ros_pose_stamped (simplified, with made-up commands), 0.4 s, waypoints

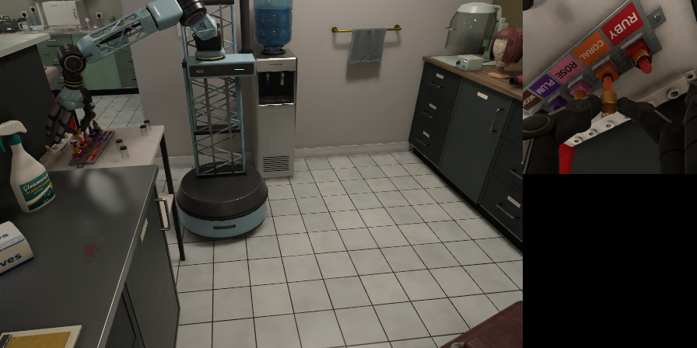R 673 -521 976, -13 -23 -97, 76 -65 5, 15, tips 0 -21 175, 30 101 175, 0 17 177, -30 93 177. Base. Camera 2019 52 1486, -86 9 -50, 12 99 -2
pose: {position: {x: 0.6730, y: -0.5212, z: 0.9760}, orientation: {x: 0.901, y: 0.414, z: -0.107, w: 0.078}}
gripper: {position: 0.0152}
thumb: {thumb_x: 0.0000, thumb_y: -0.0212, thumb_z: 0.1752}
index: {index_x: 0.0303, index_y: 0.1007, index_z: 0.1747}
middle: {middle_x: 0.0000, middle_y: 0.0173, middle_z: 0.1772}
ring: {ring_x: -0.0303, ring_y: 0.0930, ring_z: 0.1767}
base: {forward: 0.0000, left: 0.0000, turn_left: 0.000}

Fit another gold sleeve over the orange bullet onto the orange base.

pose: {position: {x: 0.6725, y: -0.5223, z: 0.9590}, orientation: {x: 0.902, y: 0.412, z: -0.105, w: 0.079}}
gripper: {position: 0.0004}
thumb: {thumb_x: 0.0000, thumb_y: -0.0094, thumb_z: 0.1707}
index: {index_x: 0.0303, index_y: 0.1077, index_z: 0.1707}
middle: {middle_x: 0.0000, middle_y: -0.0019, middle_z: 0.1689}
ring: {ring_x: -0.0303, ring_y: 0.0940, ring_z: 0.1767}
